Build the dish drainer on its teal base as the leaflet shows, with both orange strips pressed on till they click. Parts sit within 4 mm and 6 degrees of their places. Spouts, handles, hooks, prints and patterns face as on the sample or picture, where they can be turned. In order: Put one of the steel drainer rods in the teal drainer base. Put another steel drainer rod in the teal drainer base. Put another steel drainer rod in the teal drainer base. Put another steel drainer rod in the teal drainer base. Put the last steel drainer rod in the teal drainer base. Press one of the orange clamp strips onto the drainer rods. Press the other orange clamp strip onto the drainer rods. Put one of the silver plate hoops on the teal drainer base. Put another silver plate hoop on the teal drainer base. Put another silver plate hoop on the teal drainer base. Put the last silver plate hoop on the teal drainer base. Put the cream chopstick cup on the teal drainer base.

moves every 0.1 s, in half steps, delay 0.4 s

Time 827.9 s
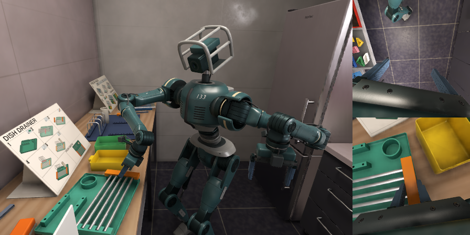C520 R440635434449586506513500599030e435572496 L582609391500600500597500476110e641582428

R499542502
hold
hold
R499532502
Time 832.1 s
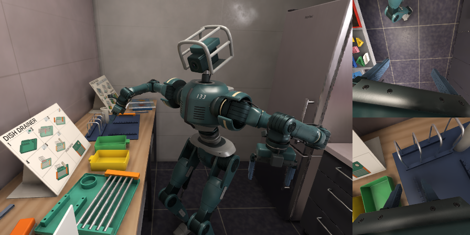C520 R395619553450586499500501600051e467575616 L582608391500600500597500476110e641582428

R491498609500496500500
R492500610
R497502610502498501500e537504503
R498500609502496501500e531510501
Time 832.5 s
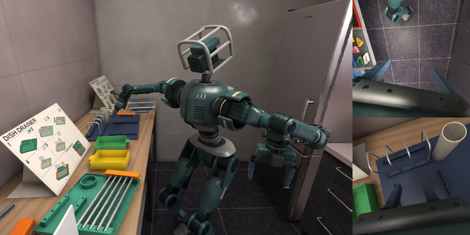C520 R392619577450586498498501600051e483579621 L582609391500600500597500476110e641582428

R498502609e522510500
R502504609502498501500e514506500
R505506609502498501500e510506499
R507508610503496499500e498506499
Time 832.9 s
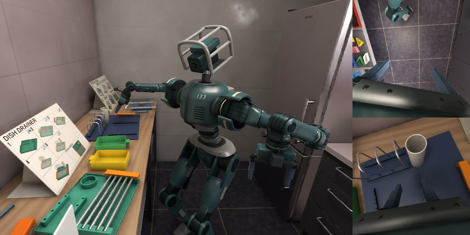C520 R391619601450586496495501600051e492580621 L582609391500600500597500476110e641582428

R508512608e491504499
R509516599500498500500e487506498
R507522577500498500500e485510497
R505528554
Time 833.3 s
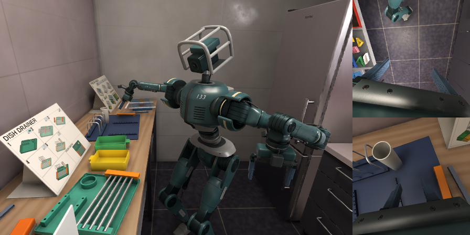C520 R392620626449586495493501600051e494582621 L582608391500600500597500476110e641582428

R503530528
R502528508502500501500
R500520500
R500514500
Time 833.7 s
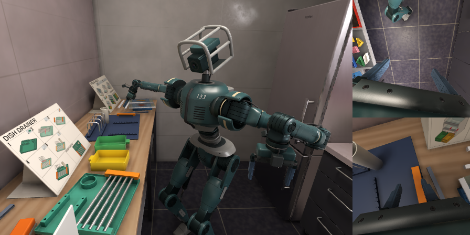C520 R394625645450586494490502600051e491583621 L582609391500600500597500476110e641582428

R500508500
hold
hold
hold
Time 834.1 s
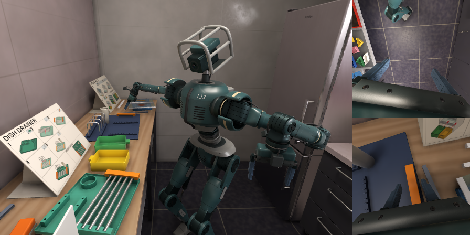C520 R394630647450586494490501600051e491585620 L582609391500600500597500476110e641582428

R500520500501500498500
R503538499
R503542499
R503538499
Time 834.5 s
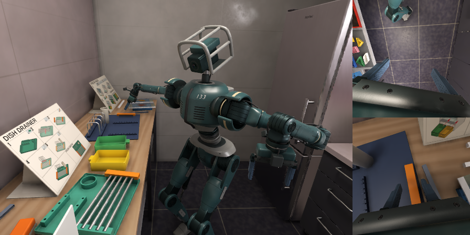C520 R394631647450586494490501600051e491585620 L582609391500600500597500476110e641582428

R503532499
R500526500e496518495
R500514500
hold
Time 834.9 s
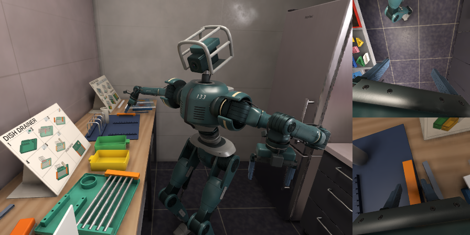C520 R395639647450587495490501600051e491588620 L582608391500600500597500476110e641582428

R502500501
hold
R500500500501500498460
R500500500501500498460
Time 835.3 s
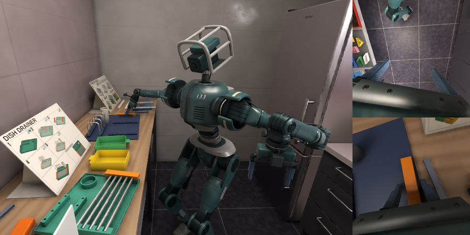C520 R395643647450586495490501600051e490590619 L582608391500600500597500476110e641582428

R498500499500500500460
R500500500500500500463
hold
hold
hold
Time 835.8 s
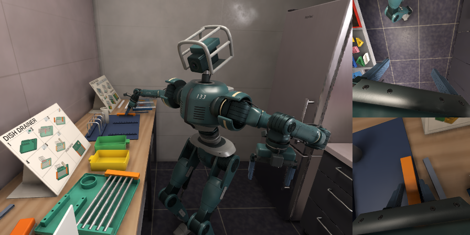C520 R395643647451587495490500600033e490590619 L582609391500600500597500476110e641582428

hold
R500476500
R500452500
R498438499
R498434499
R499430497e502480504
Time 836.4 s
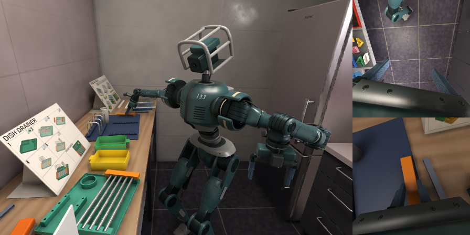C520 R395642647451587495490500600030e491589619 L582608391500600500597500476110e641582428

R499428494
R495430478
R490436457
R486448431
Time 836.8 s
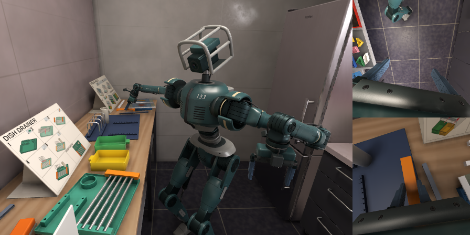C520 R395630647451587495490500600030e491584621 L582608391500600500597500476110e641582428

R483458410e502488501
R484472401e497494501
R484480396e493494500
R487490393497498501500e488496500
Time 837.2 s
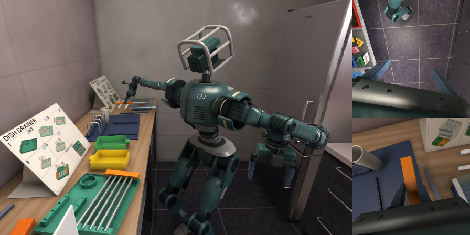C520 R394615642451587495490500600030e491579621 L582608391500600500597500476110e641582428

R489496392
R494498393
R498500391
R500502390e469498496
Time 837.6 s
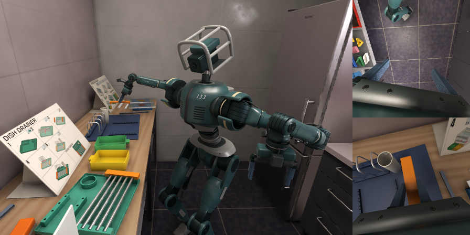C520 R390607618451587496491499600030e490576622 L582608391500600500597500476110e641582428

R504502392
R506502393
R508504393
R513506393e445492485
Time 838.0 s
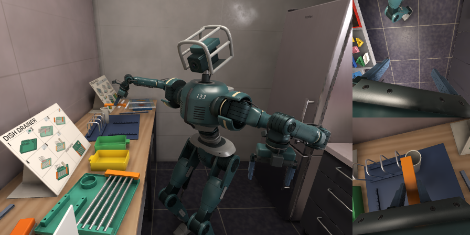C520 R388607594450587495490500600030e484574621 L582609391500600500597500476110e641582428

R515506393e440496482
R517508394e434492476
R521510396498500499500e430492468
R525512397e425492460
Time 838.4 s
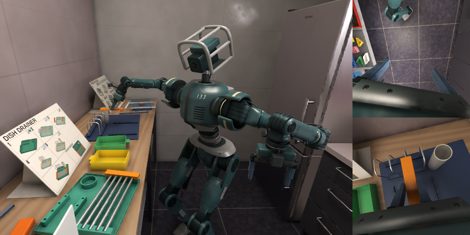C520 R389608573450587496490499600030e476572620 L582608391500600500597500476110e641582428

R528512396
R531514398
R533518399
R536520402
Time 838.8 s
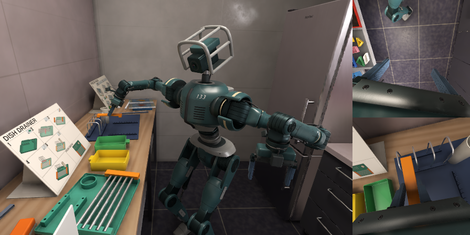C520 R393610550450587495490500600030e461570614 L582608391500600500597500476110e641582428

R538522403
R539526404
R540528407e435502402
R540528414501500498500e447502403
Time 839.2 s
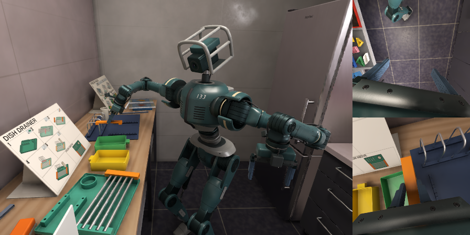C520 R399613527450586495490500600030e444568602 L582609391500600500597500476110e641582428

R538526424e460504409
R531524442e473508432
R521516461e484504456
R512508482
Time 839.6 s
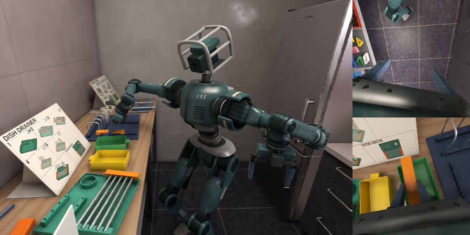C520 R407619505450586495490500600030e428569582 L582608391500600500597500476110e641582428

hold
hold
hold
B504502504
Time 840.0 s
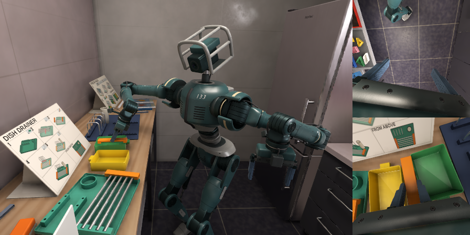C520 R414624491450587496490500600030e421570565 L582609391500600500597500476110e641582428

B514508514
B527517527
B538524537
B543527543
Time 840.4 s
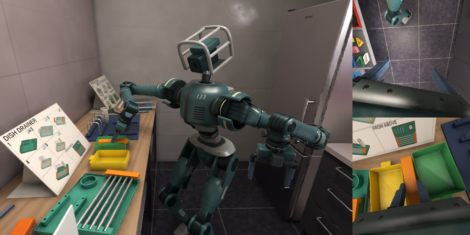C520 R414624491450587495490500600030e420570564 L582608391500600500597500476110e641582427

B541525542
B534520534
B522513522
B508505509
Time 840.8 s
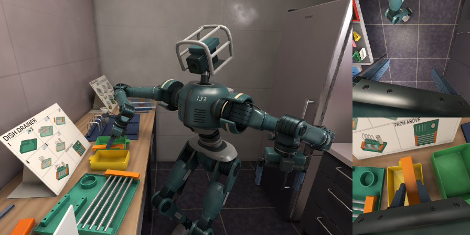C520 R413624470451587492483500599030e413570544 L587608382500600499599500484110e643582423

hold
hold
hold
hold
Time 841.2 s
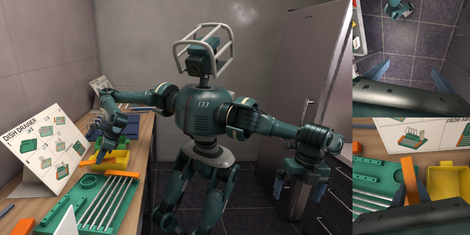C520 R413624438452587487473499596030e405570513 L596609370500600500600500494110e647582417

hold
R501500498
R504498486500502500500
R510496471500506500500
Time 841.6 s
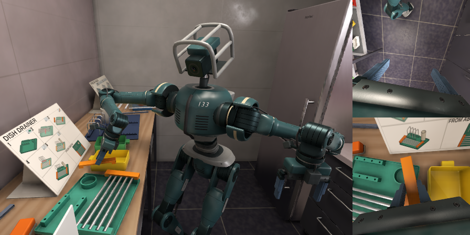C520 R413624439452587486473500596030e406570513 L596608371500600500600500494110e647582417

R517498444500512500500
R526500421500516500500
R529498409500516500500
R530498407500518500500
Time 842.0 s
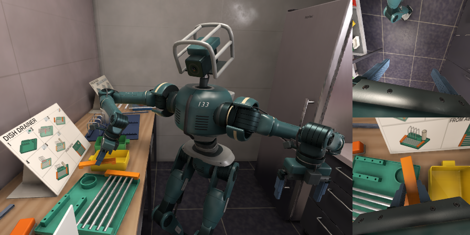C520 R413624437452587487474500597030e405570509 L596608371500600500600500494110e647582417

R531498406499518502500
R531498406499518502500e542498396
R531498406499518502500e548498405
R529496404497516501500e557498406
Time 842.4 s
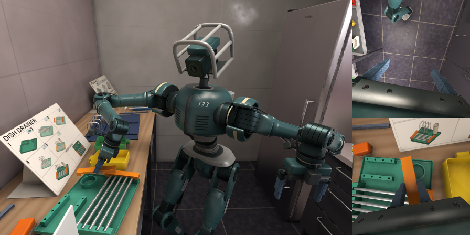C520 R419623419451587493486500599030e408571484 L596609371500600500600500494110e647582417

R529498409497516501500
R528498413497516501500
R524498427500514500500
R516498443500510500500
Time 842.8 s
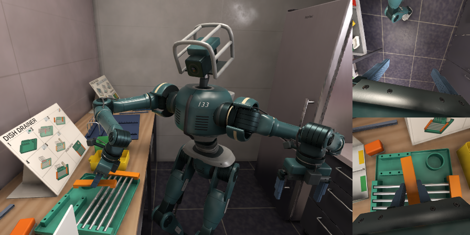C520 R426623398450587500500500600030e419571461 L596608371500600500600500494110e647583417

R509502465497506501500
R504506483
R500508493
R498506499
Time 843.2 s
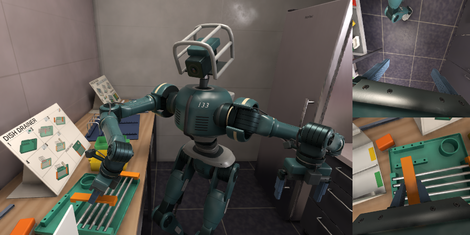C520 R431623382451587506511499599030e431572449 L596608371500600500600500494110e647583417

R499504502
R499502502
R500502500
hold
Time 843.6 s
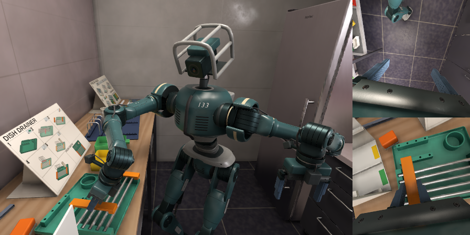C520 R432624377451587506514501599030e436573445 L596608371500600500600500494110e647583417

hold
hold
R500510481
R500522460
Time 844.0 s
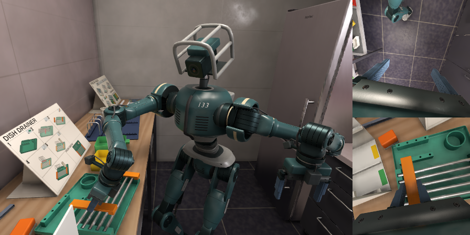C520 R432625377451587506514501599030e436573445 L596609371500600500600500494110e647583417

R500530452502498501500
R500528457
R500524471
R499522487
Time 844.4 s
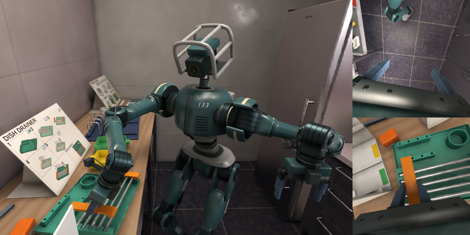C520 R432626374451587506514500599030e437573444 L596608371500600500600500494110e647583417

R499522497
R500520500
R500512500500500500500
hold
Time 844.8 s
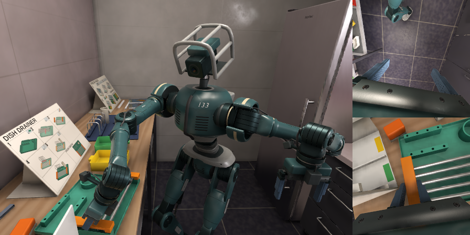C520 R432633366450587507513500599030e450577437 L596609371500600500600500494110e647583417

hold
hold
hold
R500506500
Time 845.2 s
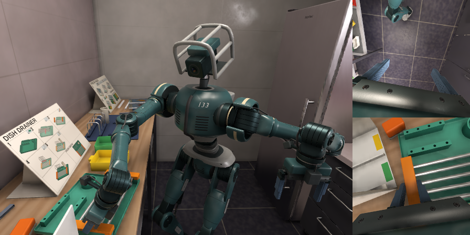C520 R432635366450587507513500599030e450578437 L596608371500600500600500494110e647583417

R500514500
R502524501
R502532501
R500540500
R500542500
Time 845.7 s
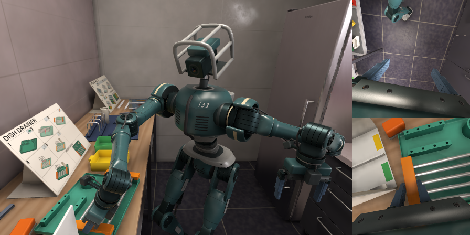C520 R432635366450586507513500599030e450579436 L596608371500600500600500494110e647583417

hold
hold
R500532500
R500520500
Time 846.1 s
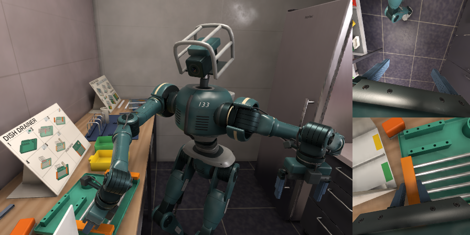C520 R432635366450586507513500599030e451579436 L596608371500600499600500494110e647583417

R500512500
R500504500499500497510
R500502500499500497507
hold
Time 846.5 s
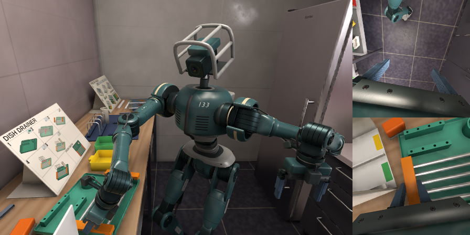C520 R432635366450586507513500599030e451579436 L596609371500600499600500494110e647583417

hold
hold
hold
R500480500
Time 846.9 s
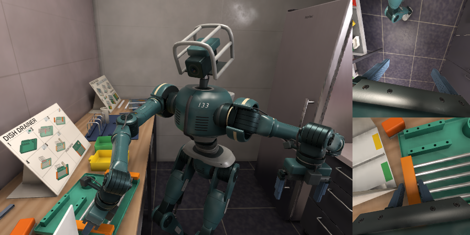C520 R432636366450587507513499599037e450579436 L596608371500600500600500494110e647583417

R500460500500500500494
R500444500
R500438500
R498436499
R498436499
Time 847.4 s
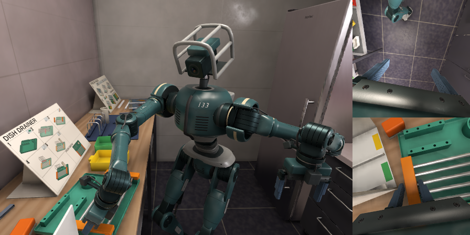C520 R432634366451587507513500599037e450578437 L596608371500600500600500494110e647583417

R500436500
R500436500
R500434500
R500432500
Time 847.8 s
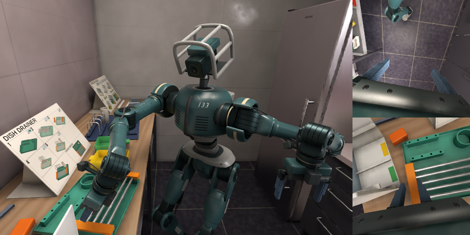C520 R432619366451587507513500599031e448569437 L596608371500600500600500494110e647583417

R499438502
R494448508
R483466529499498502500
R472482553501498503500
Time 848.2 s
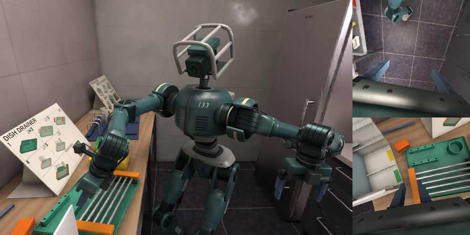C520 R432604366451587507513500599031e449561437 L596608371500600500600500494110e647583417

R460494579501496503500e407476565
R452500595501496503500e405450590
R448504607502496504500e417446596
R449508610502496504500e430458600
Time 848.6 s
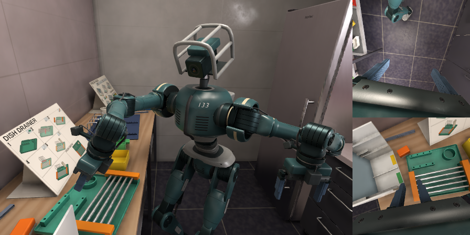C520 R430594371450586506512500599031e441557442 L596609371500600500600500494110e647583417

R450508608502496504500e437474602
R450508608502496504500e443490604
R452510610501496503500e450502608
R452510610501496503500e458508611
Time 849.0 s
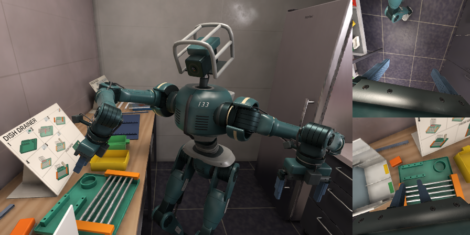C520 R419594392446584504508500600031e422547463 L596609371500600500600500494110e647582417

R453510608502496504500e467512612
R453512608501496506500e476518616
R455512609501496506500e486524620
R455512609502496504500e495530624
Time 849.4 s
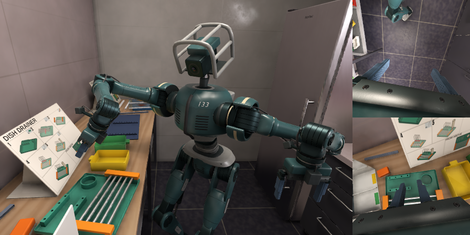C520 R409596417444583502505500600031e411546488 L596609371500600500600500494110e647582417

R456512607501496506500
R457514608501496506500
R459514610499496504500
R459514610499496504500
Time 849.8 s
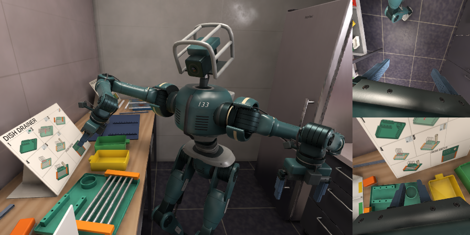C520 R399598441440580501501500600031e408551515 L596608371500600500600500494110e647582417

R459514610501496506500
R459514610501496506500
R461514611499496504500
R462514612499496504500e599566587
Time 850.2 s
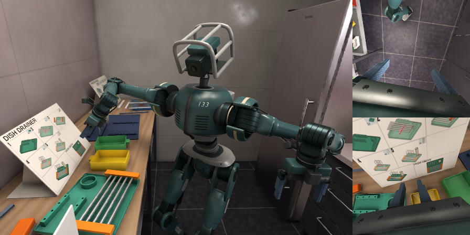C520 R389601465438578498497500600031e415564544 L596609371500600500600500494110e647582417

R464514613501496506500e603562573
R463514610500496507500e605552559
R465516611501496506500e601540547
R465516611501496506500e591532533
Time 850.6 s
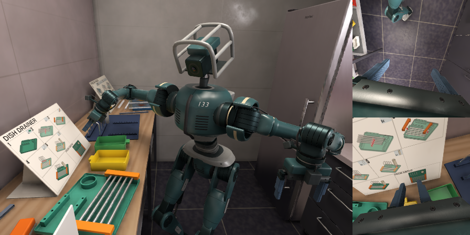C520 R381605490435576496494500600031e435579566 L596609371500600500600500494110e647582417

R465516611499496504500e583526526
R467514608499496504500e568520516
R473512595501496506500e553514511
R479510575501496506500e539510506
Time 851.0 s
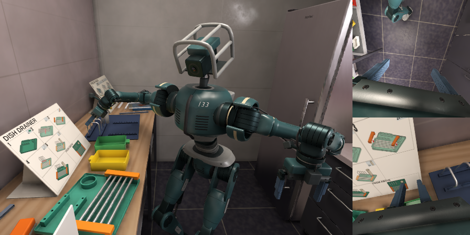C520 R374608512433574494491500600031e452587575 L596608371500600500600500494110e647582417

R487508549
R493508524
R496508509500500500500
R499508502
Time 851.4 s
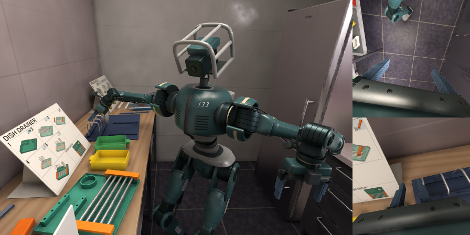C520 R368611535431571491487500599031e467592579 L596609371500600500600500494110e647582417

R500508500
hold
hold
hold
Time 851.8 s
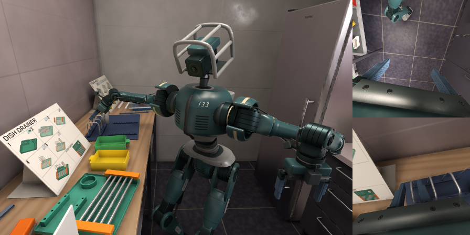C520 R366613542430571490486500599031e470592579 L596609371500600500600500494110e647582417

R488516497
R476532493502500501500
R470542495
R472544496503500499500
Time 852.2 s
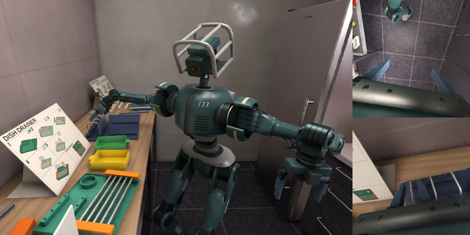C520 R366614542430571491486500599031e470592579 L596609371500600500600500494110e647582417

R479538496e484512492
R489532498502500501500
R498530499
R500526500
